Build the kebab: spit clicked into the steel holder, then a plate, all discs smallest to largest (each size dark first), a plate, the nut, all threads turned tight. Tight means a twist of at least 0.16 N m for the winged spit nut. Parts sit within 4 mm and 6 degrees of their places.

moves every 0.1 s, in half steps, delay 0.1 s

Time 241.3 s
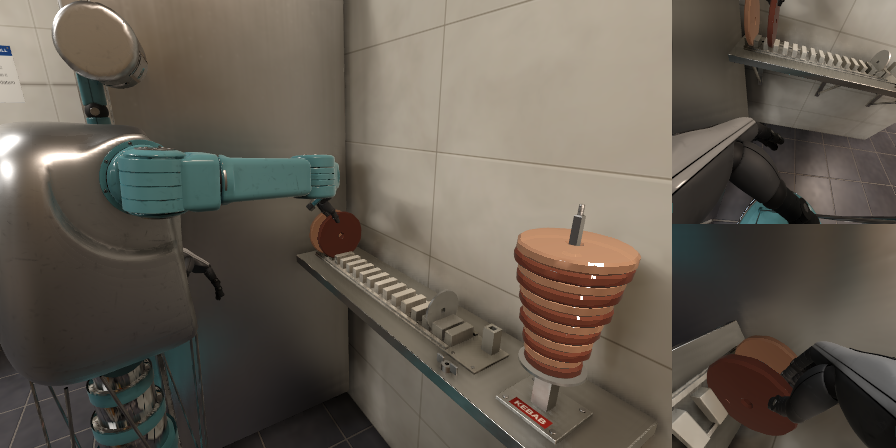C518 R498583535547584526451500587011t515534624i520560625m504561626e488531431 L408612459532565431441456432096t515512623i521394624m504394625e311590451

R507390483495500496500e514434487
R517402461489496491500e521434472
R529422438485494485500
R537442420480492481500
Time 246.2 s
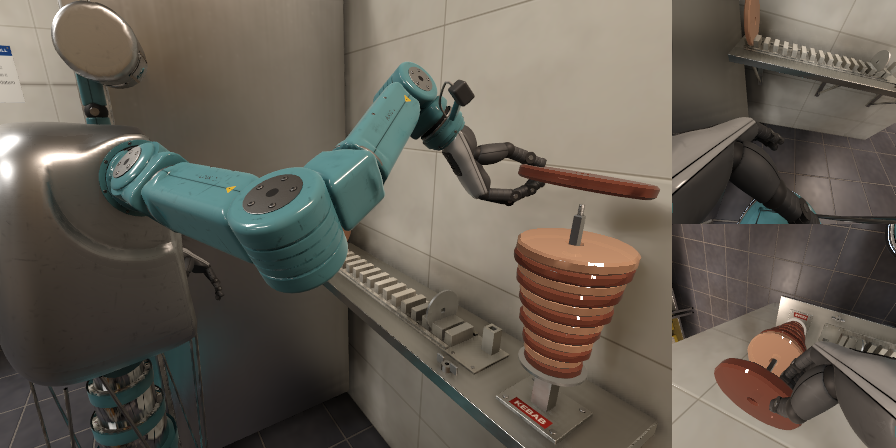C518 R573522377600503501497600499012t513533624i519560625m504561625e490525329 L408612459532565431441456432096t515512623i521394624m504394625e311590451

R502524494
R502530494e493522497
R502532496e493520495
R500532500503500499500
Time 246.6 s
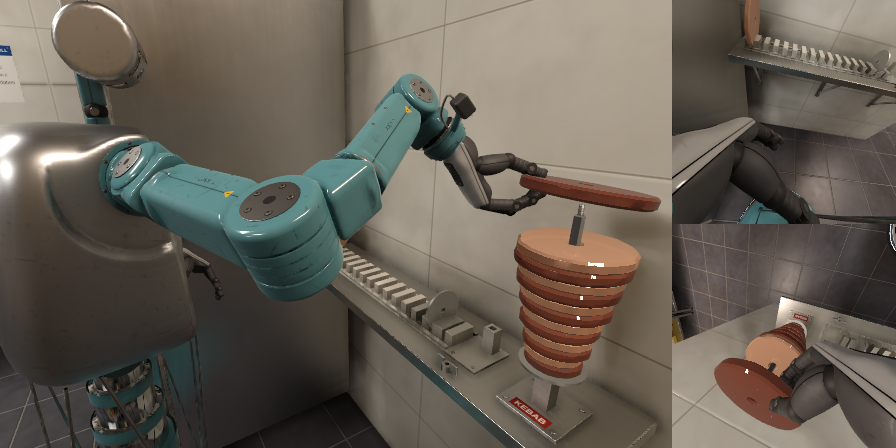C518 R574526376600503501497600499012t513533624i519560625m504561625e489527328 L408612459532565431441456432096t515512623i521394624m504394625e311590451

R499536502505500504500
R500534500508500508500
R500532500509502508500
R500520500507502505500
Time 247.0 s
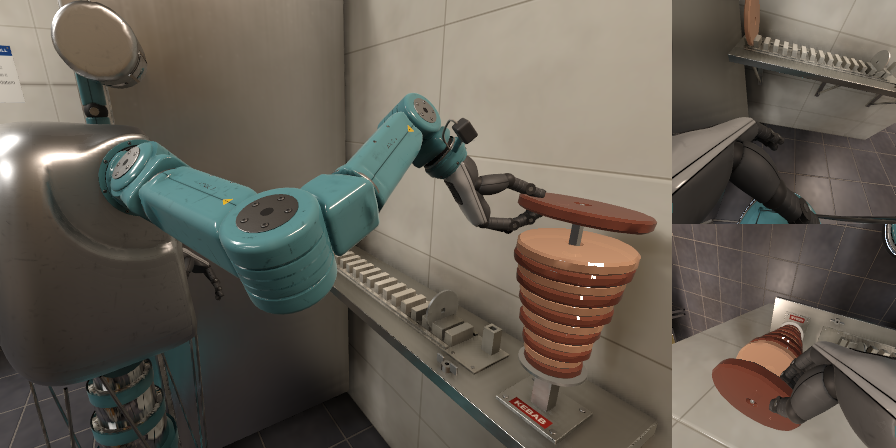C518 R574534376600506501494600502012t513533624i519560625m504561625e487529327 L408612459532565431441456432096t515512623i521394624m504394625e311590451

hold
hold
hold
R498500499499500502500t501517495i501490497m500494498
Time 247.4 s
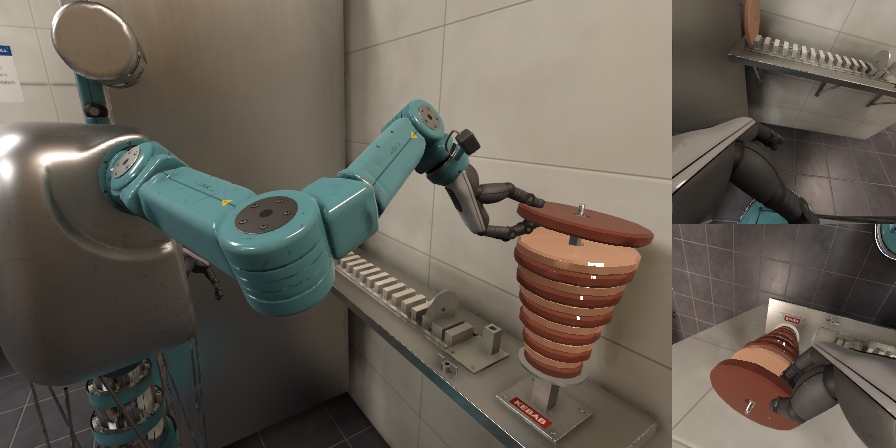C518 R574537376600509500491599506012t512534624i519560625m504561625e487530327 L408612459532565431441456432096t515512623i521394624m504394625e311590451

Rt501500500i500499500m500499500
Rt500499500i500501500m500501500
Rt500499500i499502500m500502500
Rt500499500i499502500m500502500
